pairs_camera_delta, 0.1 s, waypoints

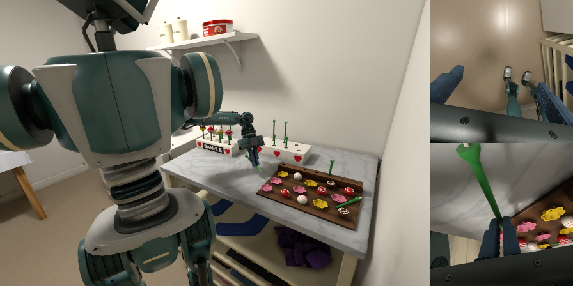R 185 93 903, 20 97 -12, 96 -17 22, 7. L -679 -28 832, 8 92 38, 92 -21 33, 110. Base. Camera 508, -8 -92 -38

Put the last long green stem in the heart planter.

R: position x=+22 y=-123 z=-32 rotation rx=+9.5 ry=+0.4 rz=+3.0 grip=-6 | base forward=+0 left=+0 turn_left=+0.0
